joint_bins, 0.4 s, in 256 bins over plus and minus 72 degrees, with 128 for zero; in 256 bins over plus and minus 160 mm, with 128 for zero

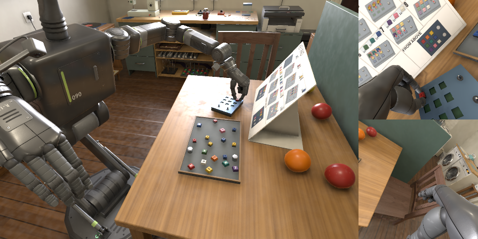R joints 104 73 -56 127 -96 98 -128, 409 -293 289, 0 0 -100, 100 0 0, 96, tips 15 -12 123, 21 106 124, 4 106 125, -13 107 122, -28 104 102. L joints 80 85 -84 96 80 -41 12, 500 488 37, 1 0 -100, -100 5 -1, 2, tips 15 -35 125, 16 -60 126, 6 -44 72, -10 -40 64, -21 -39 58. Torso joints 190. Camera 704 -387 560, -42 68 -60, 87 50 -4

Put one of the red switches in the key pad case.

128 128 128 128 128 128 128 255 128 128 128 128 128 128 128 128 128 128 128 128 128 128 128 128 128 128 128 128 128 128 26 128 132 128 127 124 128 128 128 128 128 128 128 128 128 128 128
